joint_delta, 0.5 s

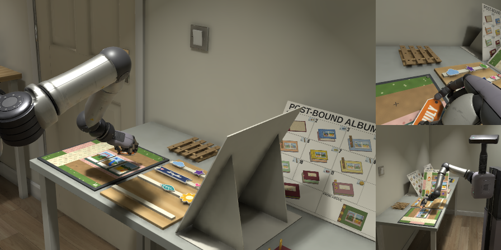R joints 115 24 31 107 49 64 4, 565 -158 862, 54 18 -82, 32 -95 0, 27, tips 13 12 105, 13 65 106, 5 37 56, -8 35 50. Torso joints 759. Base. Camera -723 -888 1509, 87 35 -35, 38 -92 3

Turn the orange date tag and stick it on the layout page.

R469459507401399317391485t500508499i501492499m500500498r500500498 B500500500
